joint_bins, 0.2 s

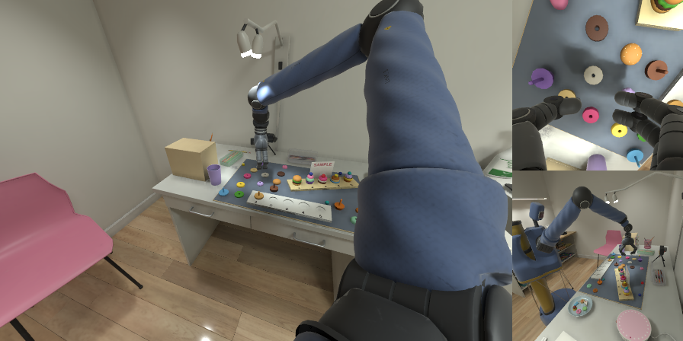R joints -36 136 16 97 -56 33 -22, 750 -561 83, -1 1 -100, -87 49 1, 46, tips 0 -35 158, 15 34 160, -15 34 160. Torso joints 446. Base. Head -37 31. Camera 127 -62 535, 68 -52 -52, -60 -80 0

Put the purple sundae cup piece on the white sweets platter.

116 130 133 103 123 136 92 78 128 128 128 128 128 128 128 128 128 127 128 128 128 128 128
